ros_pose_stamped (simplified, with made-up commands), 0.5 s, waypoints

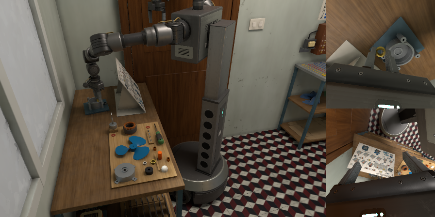R 311 45 534, -1 0 -100, -97 24 1, 110. L 523 450 107, -1 0 -100, 99 -14 -1, 25. Base. Camera -556 1379 842, 45 -73 -52, -85 -52 -2
right_pose: {position: {x: 0.3108, y: 0.0450, z: 0.5337}, orientation: {x: 0.616, y: -0.788, z: -0.001, w: 0.005}}
right_gripper: {position: 0.1100}
left_pose: {position: {x: 0.5229, y: 0.4504, z: 0.1074}, orientation: {x: -0.753, y: -0.658, z: 0.002, w: 0.002}}
left_gripper: {position: 0.0247}
base: {forward: 0.0000, left: 0.0000, turn_left: 0.000}

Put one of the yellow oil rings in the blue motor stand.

right_pose: {position: {x: 0.3107, y: 0.0449, z: 0.5337}, orientation: {x: 0.616, y: -0.788, z: -0.001, w: 0.005}}
left_pose: {position: {x: 0.5905, y: 0.4234, z: 0.0985}, orientation: {x: -0.754, y: -0.657, z: -0.001, w: 0.002}}
left_gripper: {position: 0.0199}
base: {forward: 0.0001, left: 0.0000, turn_left: 0.000}
